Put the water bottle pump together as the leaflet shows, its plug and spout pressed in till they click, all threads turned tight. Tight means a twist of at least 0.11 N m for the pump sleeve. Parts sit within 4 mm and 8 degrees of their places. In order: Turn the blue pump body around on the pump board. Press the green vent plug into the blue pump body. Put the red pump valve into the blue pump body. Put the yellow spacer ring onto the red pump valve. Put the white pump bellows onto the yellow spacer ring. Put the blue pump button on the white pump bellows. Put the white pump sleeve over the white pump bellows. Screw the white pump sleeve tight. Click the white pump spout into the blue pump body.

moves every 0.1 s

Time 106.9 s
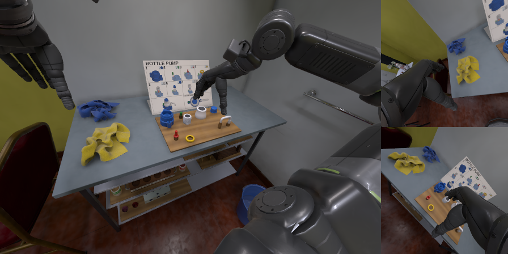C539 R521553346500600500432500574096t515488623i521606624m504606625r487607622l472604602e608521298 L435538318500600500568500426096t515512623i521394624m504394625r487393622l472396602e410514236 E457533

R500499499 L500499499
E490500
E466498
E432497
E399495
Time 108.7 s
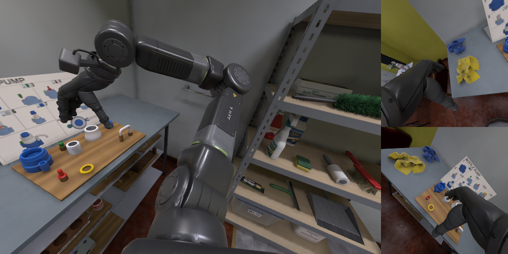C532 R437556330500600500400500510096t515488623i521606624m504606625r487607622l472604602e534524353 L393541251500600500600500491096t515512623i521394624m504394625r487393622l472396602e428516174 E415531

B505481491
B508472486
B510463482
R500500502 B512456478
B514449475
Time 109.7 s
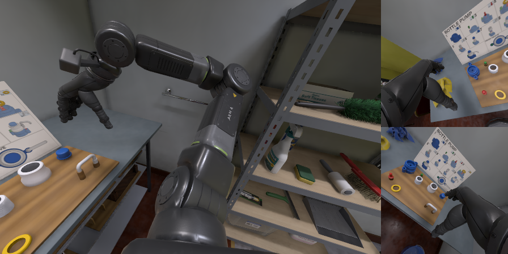C532 R437556330500600500400500510096t515488623i521606624m504606625r487607622l472604602e535524355 L393541252500600500600500491096t515512623i521394624m504394625r487393622l472396602e427516178 E415531

B516437469
B516440471
B515445473
B513451475
B512457478
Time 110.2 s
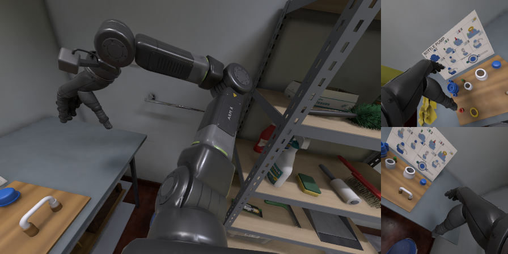C532 R437556329500600500400500510096t515488623i521606624m504606625r487607622l472604602e534523352 L393541251500600499600499491096t515512623i521394624m504394625r487393622l472396602e429516173 E415531

B510465482
B508472486
B505481491
B503491495
hold
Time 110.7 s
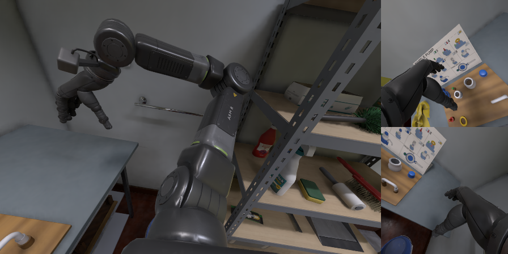C532 R437556329500600500400500510096t515488623i521606624m504606625r487607622l472604602e534523351 L393541251500600499600500491096t515512623i521394624m504394625r487393622l472396602e428516172 E415531

hold
hold
hold
R500500502
hold
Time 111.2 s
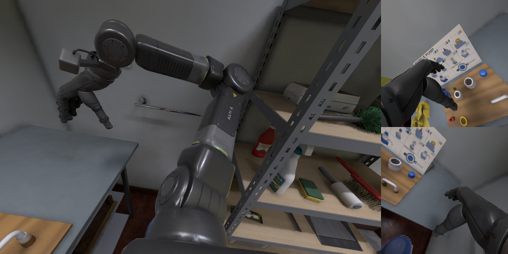C532 R437556330500600500400500510096t515488623i521606624m504606625r487607622l472604602e534524352 L393541252500600500600500491096t515512623i521394624m504394625r487393622l472396602e428516174 E415531

hold
hold
L501499498 E503501
E518502
E545504
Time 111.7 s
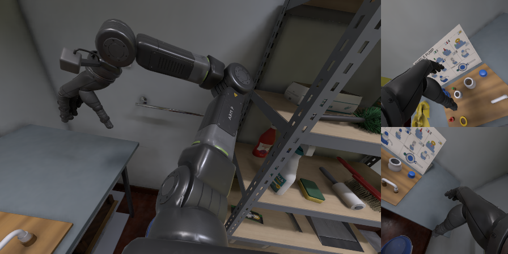C532 R439555330500600500401500511096t515488623i521606624m504606625r487607622l472604602e536523352 L393541253500600500599500489096t515512623i521394624m504394625r487393622l472396602e428516175 E416532

E577505
L500499499 E609508
E636509
E655511
R500499499 E663511
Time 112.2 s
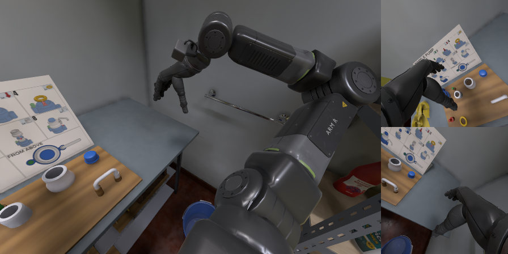C538 R500553348500600500421500561096t515488623i521606624m504606625r487607622l472604602e594521315 L421539305500600499579500439096t515512623i521394624m504394625r487393622l472396602e410514221 E447534

E661511
E650511
E630509
E601507
E567505
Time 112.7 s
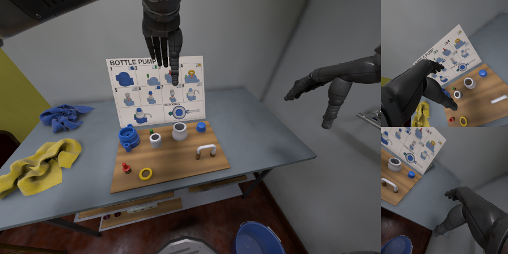C545 R581551316500600500483500599096t515488623i521606624m504606625r487607622l472604602e628519229 L494537339500600500517500401096t515512623i521394624m504394625r487393622l472396602e429512284 E490537

hold
hold
hold
hold
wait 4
R500500500500499499500
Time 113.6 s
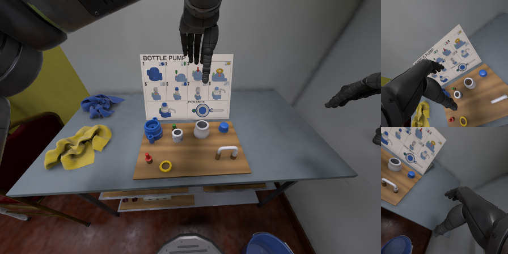C545 R591551306500600500496500600096t515488623i521606624m504606625r487607622l472604602e627519213 L508536339500600500504500400096t515512623i521394624m504394625r487393622l472396602e436512293 E497537

R501501501501497496500
R503503501502495494500
R505505502502493491500
R507506503502491489500
R509508505503489485500
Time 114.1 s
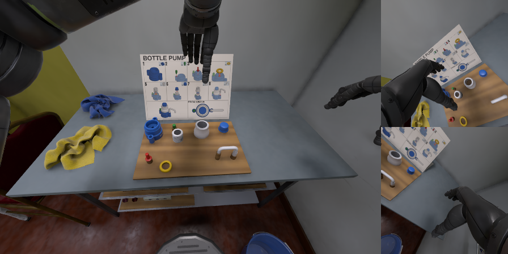C545 R594553307511599503487499599096t515488623i521606624m504606625r487607622l472604602e628520214 L508536339500600500504500400096t515512623i521394624m504394625r487393622l472396602e436512293 E497537

R509509505504486483500
R510510506504484480500
R511509507504482478500
R512509509504480475500
R511508510504478473500
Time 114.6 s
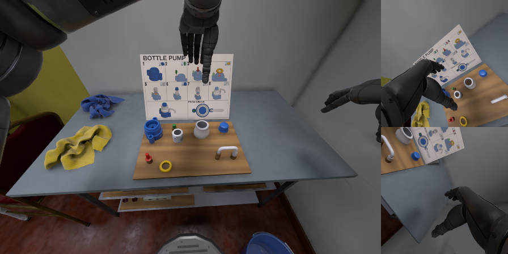C545 R601557311541590516460502592096t515488623i521606624m504606625r487607622l472604602e630523215 L508536339500600500504500400096t515512623i521394624m504394625r487393622l472396602e436512293 E497537

R510508511504477470500
R509506512504475467500e504509504
R506505513504473465500e505511505
R503503514504471462500e505512505
R499500515505471460500e505510504
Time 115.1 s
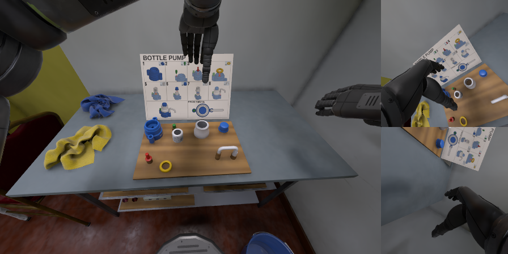C545 R606560317568561542434524572096t515488623i521606624m504606625r487607622l472604602e632527217 L508536339500600500504500400096t515512623i521394624m504394625r487393622l472396602e436512293 E497537

R493497516506469458500e505512505
R483489523511466459500e506517508
R471477534520465469500e508524511
R461465541527467485500
R457457540530469496500
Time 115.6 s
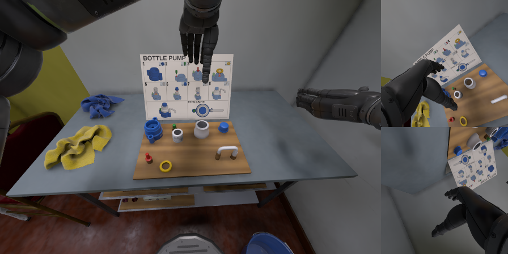C545 R598552332555505584429556543096t515488623i521606624m504606625r487607622l472604602e635537222 L508536339500600500504500400096t515512623i521394624m504394625r487393622l472396602e436512293 E497537

R458453534531470497500
R463456526532473488500
R469461518533479477500
R473471511532485470500
R473478506531489466500
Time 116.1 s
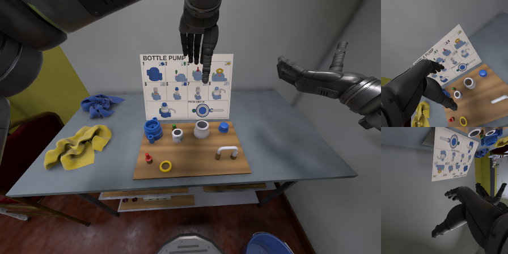C545 R579531345510453588423552536096t515488623i521606624m504606625r487607622l472604602e637550233 L508536339500600500504500400096t515512623i521394624m504394625r487393622l472396602e436512293 E497537

R470484502530491465500
R466491500530491464500e498517522
R463497498529491463500
R460504497528492462500
R459511496527492463500
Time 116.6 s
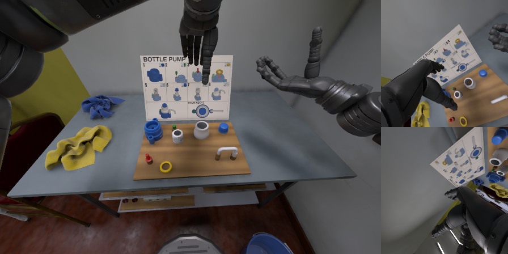C545 R560527345454427550457568559096t515488623i521606624m504606625r487607622l472604602e636558244 L508537339500600500504500400096t515512623i521394624m504394625r487393622l472396602e436512293 E497537

R460517496527492463500
R462522496526492464500e494510522
R463527496524492464500e494509521
R466531497523493465500
R469533498523493465500
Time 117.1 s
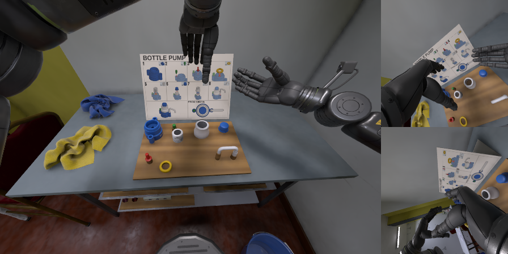C545 R540539342412455514485555582096t515488623i521606624m504606625r487607622l472604602e633561254 L508536339500600500504500400096t515512623i521394624m504394625r487393622l472396602e436512293 E497537

R473536499521493466500
R477536501520493468500
R482536503519494469500
R485534504517494471500
R489531505516495473500
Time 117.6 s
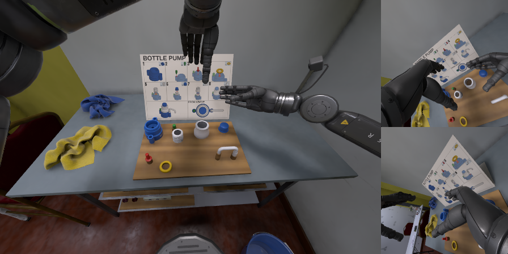C545 R530558342400501497497531595096t515488623i521606624m504606625r487607622l472604602e629563263 L508536339500600500504500400096t515512623i521394624m504394625r487393622l472396602e436512293 E497537

R491529505515495475500
R495526506513496477500
R496523506511496479500e495496511
R498520506510497482500
R498516505509497484500
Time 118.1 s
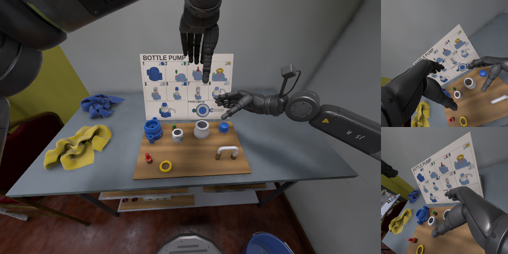C545 R528574346410543494497508600096t515488623i521606624m504606625r487607622l472604602e626562268 L508536338500600500504500400096t515512623i521394624m504394625r487393622l472396602e436511292 E497537

R500513504507498487500
R500510503506498490500
R500507502504499493500
R499503501502499496500
R499500500501500498500
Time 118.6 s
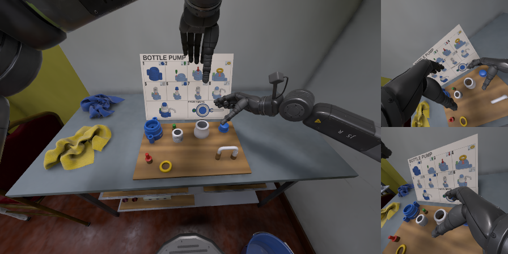C545 R528579348418557496495500600096t515488623i521606624m504606625r487607622l472604602e625562270 L508536338500600500504500400096t515512623i521394624m504394625r487393622l472396602e436511292 E497537

hold
hold
hold
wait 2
R498498498
R498497498
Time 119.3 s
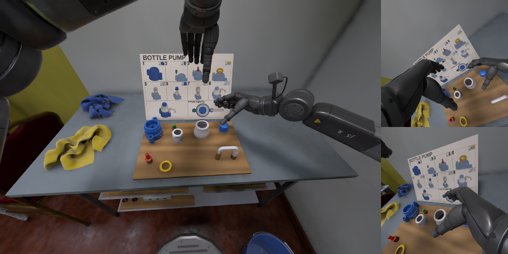C545 R528579347418557496495500600096t515488623i521606624m504606625r487607622l472604602e625562271 L508536338500600500504500400096t515512623i521394624m504394625r487393622l472396602e436511292 E497537

hold
hold
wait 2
Li499500500m500505500r500501500
Li497500500m500529496r500518501l500505503
Li496500500m501553477r501548490l503533506
